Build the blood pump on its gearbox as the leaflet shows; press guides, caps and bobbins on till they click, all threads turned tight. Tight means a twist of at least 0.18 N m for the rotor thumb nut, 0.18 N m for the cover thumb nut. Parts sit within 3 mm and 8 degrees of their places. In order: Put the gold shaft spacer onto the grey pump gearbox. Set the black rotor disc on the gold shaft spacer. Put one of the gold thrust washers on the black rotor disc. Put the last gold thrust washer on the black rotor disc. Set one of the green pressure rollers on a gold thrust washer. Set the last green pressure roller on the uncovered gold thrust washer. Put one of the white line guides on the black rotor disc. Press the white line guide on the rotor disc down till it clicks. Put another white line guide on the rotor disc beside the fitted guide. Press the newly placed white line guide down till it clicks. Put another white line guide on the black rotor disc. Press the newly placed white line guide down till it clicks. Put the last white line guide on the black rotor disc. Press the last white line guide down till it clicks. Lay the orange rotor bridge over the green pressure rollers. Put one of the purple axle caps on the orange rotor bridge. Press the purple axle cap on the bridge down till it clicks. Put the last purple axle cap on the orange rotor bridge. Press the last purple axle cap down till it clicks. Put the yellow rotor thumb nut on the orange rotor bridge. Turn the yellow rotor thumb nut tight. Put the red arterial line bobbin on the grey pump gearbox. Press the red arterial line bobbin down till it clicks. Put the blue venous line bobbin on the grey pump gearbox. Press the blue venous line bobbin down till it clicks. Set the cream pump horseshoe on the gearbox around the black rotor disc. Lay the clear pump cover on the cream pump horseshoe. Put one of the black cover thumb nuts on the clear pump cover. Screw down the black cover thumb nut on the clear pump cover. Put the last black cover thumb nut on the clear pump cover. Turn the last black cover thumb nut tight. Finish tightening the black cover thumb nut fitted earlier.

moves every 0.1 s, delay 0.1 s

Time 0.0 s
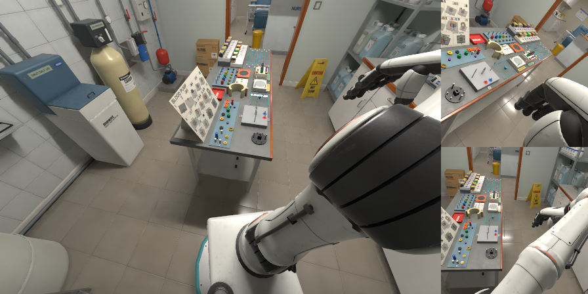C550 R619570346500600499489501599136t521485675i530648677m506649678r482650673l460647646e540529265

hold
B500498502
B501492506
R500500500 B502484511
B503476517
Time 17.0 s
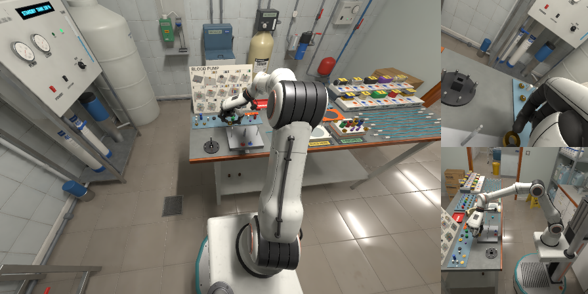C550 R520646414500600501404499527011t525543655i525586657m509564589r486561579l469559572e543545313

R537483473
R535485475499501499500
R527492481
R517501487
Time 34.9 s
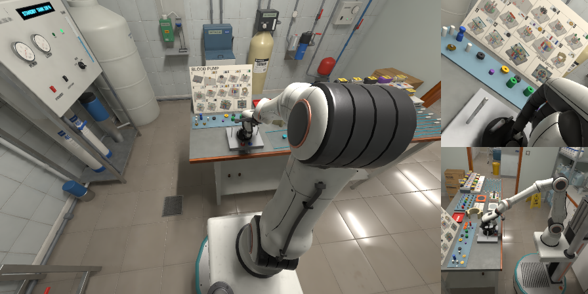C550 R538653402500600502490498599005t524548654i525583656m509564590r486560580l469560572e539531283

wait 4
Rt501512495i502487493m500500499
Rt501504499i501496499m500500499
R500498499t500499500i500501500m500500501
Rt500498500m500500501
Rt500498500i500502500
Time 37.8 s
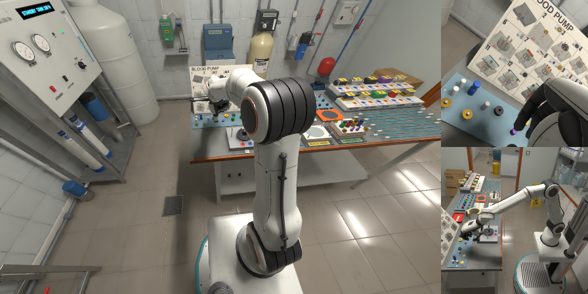C550 R493644426507600499504500600012t524543654i524591656m509561605r486557594l470556584e525538300

R465516518501503499500
R474522513
R485524507501501500500
R494522503
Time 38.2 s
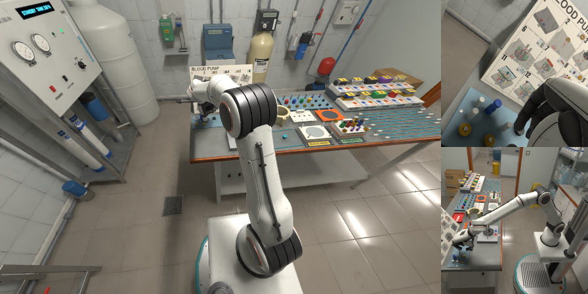C550 R479654433510600499508500600012t524543654i524591656m509561605r486557594l470556584e514548313

R499515501
hold
hold
hold
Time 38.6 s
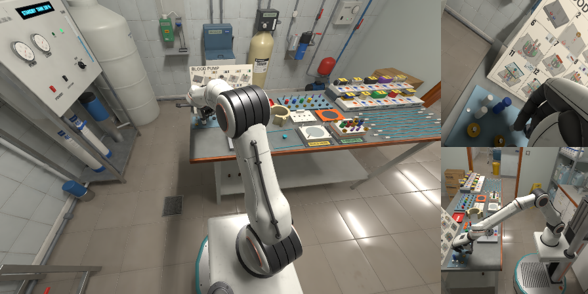C550 R478658434509600500508500600012t524543654i524591656m509561605r486557594l470556584e514550314

R498505499
R494510499
R494512499499499500500
R497509499
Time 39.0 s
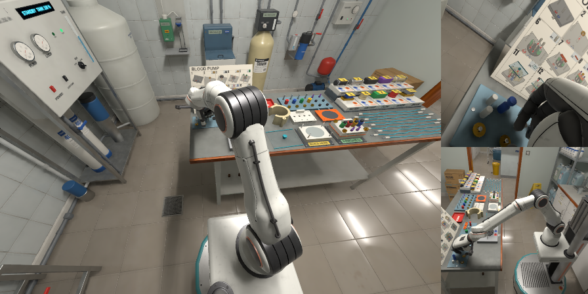C550 R476661434509600499508500600012t524543654i524591656m509561605r486557594l470556584e513551315

R500508499
R501505499
R501502499
hold
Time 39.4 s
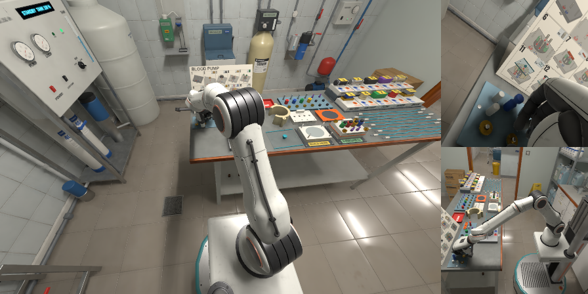C550 R476665434509600499507500600012t524543654i524591656m509561605r486557594l470556584e512552317

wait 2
Rt500504500i500495500
hold
Ri501495500
Rt500503500i501495500
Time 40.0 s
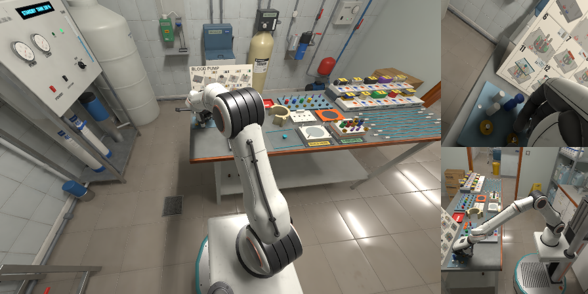C550 R476665434509600499507500600007t524546654i525587657m509561605r486557594l470556584e512552317

Ri501495500
Rt500502500i500495500
Rt500499500i500499500
Rt500501499i500498499m500500498r500500498l501500498
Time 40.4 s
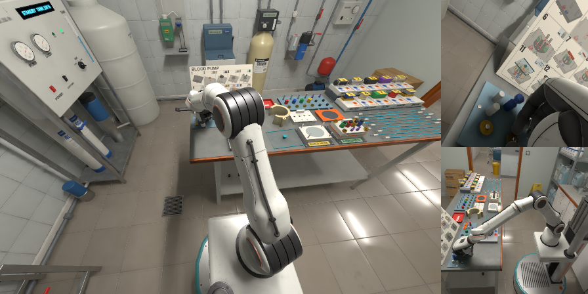C550 R476664434509600499507500600004t524547655i526583657m509561605r486557594l470556584e512552317

Rt501503498i501497498m500499495r500500496l501501496
Rt500502499r500500496
Rt501505499i501495498m500500495r500500496l501501496
Rm500500495r500500496l501501497
